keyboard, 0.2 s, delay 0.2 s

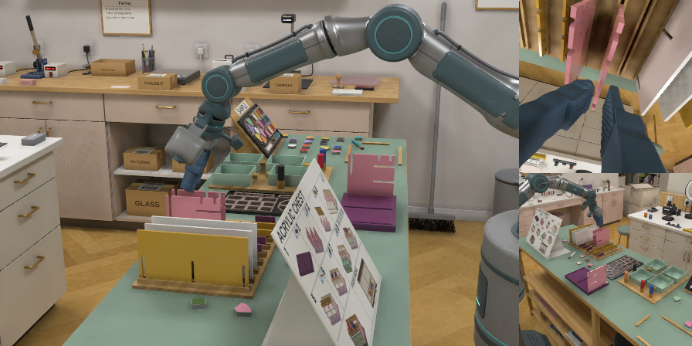R -163 489 1463, -33 94 7, -20 0 -98, 15. Base. Camera 1522, 0 30 95, 100 1 0

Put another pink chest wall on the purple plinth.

-
